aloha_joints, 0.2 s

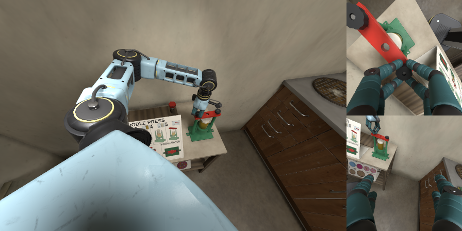R joints -2 58 29 110 -75 84 -154, 457 -335 453, 45 68 -58, 89 -33 30, 112, tips 19 -66 131, 19 66 131, -19 66 131, -19 -66 131. L joints 79 59 -92 107 -99 80 -110, 455 248 248, 0 0 -100, -94 -35 0, 4, tips 19 10 130, 19 -10 131, -19 -9 130, -19 9 131. Torso joints 871. Base. Head 49 54. Camera 103 54 761, 38 44 -81, 75 -66 0
[1.371, 1.022, -1.609, 1.860, -1.737, 1.402, -1.929, 0.04, 0.019, 0.010, 0.130, 0.019, -0.010, 0.131, -0.019, -0.009, 0.130, -0.019, 0.009, 0.131, -0.027, 1.012, 0.507, 1.923, -1.302, 1.473, -2.694, 1.00, 0.019, -0.066, 0.131, 0.019, 0.066, 0.131, -0.019, 0.066, 0.131, -0.019, -0.066, 0.131, 0.871, 0.000, 0.000, 0.000, 0.849, 0.949]

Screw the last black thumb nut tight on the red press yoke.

[1.379, 1.022, -1.619, 1.859, -1.734, 1.396, -2.549, 0.02, 0.019, 0.010, 0.130, 0.019, -0.009, 0.130, -0.019, -0.008, 0.129, -0.019, 0.009, 0.130, -0.030, 1.011, 0.508, 1.925, -1.304, 1.472, -2.694, 1.00, 0.019, -0.066, 0.131, 0.019, 0.066, 0.131, -0.019, 0.066, 0.131, -0.019, -0.066, 0.131, 0.872, 0.000, 0.000, 0.000, 0.847, 0.949]
